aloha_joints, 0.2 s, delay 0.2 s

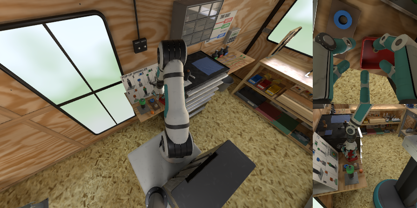R joints 27 40 109 -2 22 99, 541 -247 115, 14 -9 -99, -55 -83 0, 58, tips 0 -38 147, 35 -11 146, 21 29 147, -22 30 147, -36 -12 146. Torso joints 776. Camera 3 145 912, 48 -32 -82, -55 -83 0
[0.468, 0.694, 1.904, -0.043, 0.377, 1.727, 0.37, 0.000, -0.038, 0.147, 0.035, -0.011, 0.146, 0.021, 0.029, 0.147, -0.022, 0.030, 0.147, -0.036, -0.012, 0.146, 0.776]

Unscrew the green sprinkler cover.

[0.317, 0.577, 1.934, -0.036, 0.552, 2.325, 0.44, 0.000, -0.042, 0.147, 0.040, -0.013, 0.146, 0.025, 0.035, 0.147, -0.025, 0.034, 0.146, -0.041, -0.013, 0.146, 0.776]
